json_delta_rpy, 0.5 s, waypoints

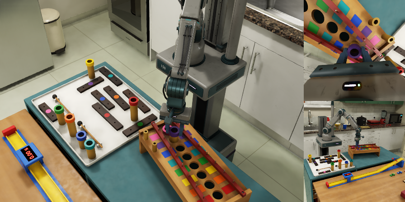R 471 321 177, 0 0 -100, 55 -84 0, 41. Base. Camera 1128 944 1181, -48 -55 -68, -75 66 0

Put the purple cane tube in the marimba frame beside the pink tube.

{"arm": {"position": {"x": -0.3, "y": 0.5, "z": -37.3}, "grip": 0.28}, "base": {"forward": -0.1, "left": 0.0, "turn_left": 0.0}}
